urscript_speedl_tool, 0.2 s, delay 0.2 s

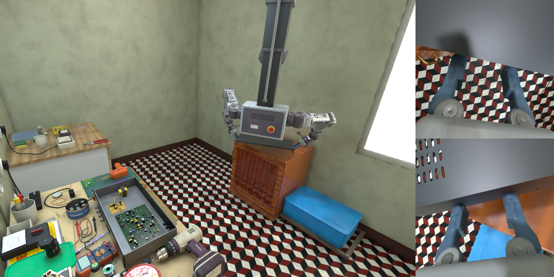R 788 730 1668, -66 72 21, 30 1 95, 45. L 301 727 1821, 46 88 -15, -30 0 -95, 45. Base. Camera 758, 2 38 93, 100 -4 0

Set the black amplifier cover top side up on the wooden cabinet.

speedl(in_tool([0.000, 0.000, 0.000, 0.00, 0.00, 0.00]), a=5) # right
rq_move(96) # right
speedl(in_tool([0.000, 0.000, 0.000, 0.00, 0.00, 0.00]), a=5) # left
rq_move(96) # left
set_base([0.210, 0.099, -0.22])
